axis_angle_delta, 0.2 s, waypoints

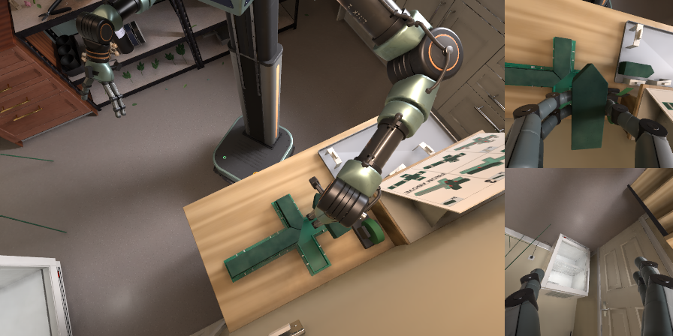R 410 -272 245, 60 1 -80, -12 99 -8, 126, tips 0 -75 146, 12 74 147, -12 74 147. L 346 526 229, -17 1 -98, -87 46 16, 42, tips 0 29 145, 12 -30 146, -12 -30 147. Base. Camera 553 474 943, -27 -25 -93, -53 85 -7

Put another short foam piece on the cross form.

right position: -0.1 0.0 0.0; rotation: -0.03 -0.97 -0.26 0.1
left position: -0.1 0.0 0.1; rotation: 0.43 -0.90 0.03 0.1; gripper: 2.7; thumb: 0.0 -2.4 -0.9; index: 0.0 2.1 -0.6; middle: 0.0 2.1 -0.6
base: 1.0 0.5 -2.4
